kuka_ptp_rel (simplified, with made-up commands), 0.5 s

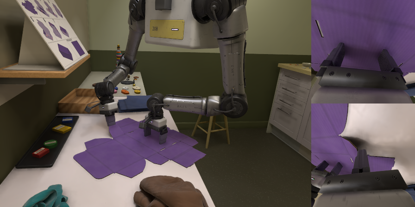R joints -14 37 -32 115 36 -74 30, 238 -205 45, -3 27 -96, 11 -96 -27, 0. L joints -20 7 -54 105 -12 -88 61, 112 -12 15, 0 0 -100, 12 -99 0, 90. Torso joints 492. Base. Camera 703 710 507, -60 -73 -33, -78 62 4

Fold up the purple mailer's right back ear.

R: PTP_REL {A1 0.08, A2 -2.76, A3 -0.53, A4 2.07, A5 6.17, A6 1.76, A7 -0.66}
R: GRIP(0.9)
L: PTP_REL {A1 0.04, A2 -0.10, A3 -0.02, A4 -0.06, A5 -0.02, A6 -0.01, A7 0.00}
L: GRIP(90.0)
